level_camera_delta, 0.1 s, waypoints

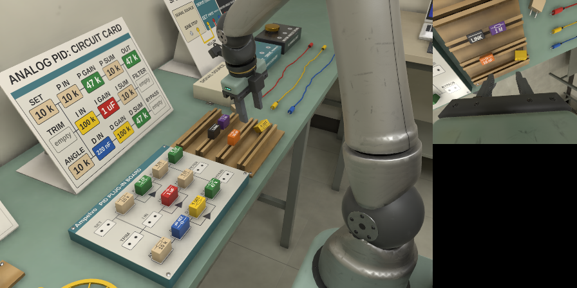R 86 500 850, 21 97 14, 65 -25 71, 48. Camera 587, 0 58 82, 100 0 0

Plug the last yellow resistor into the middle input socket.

R530540558513502514500
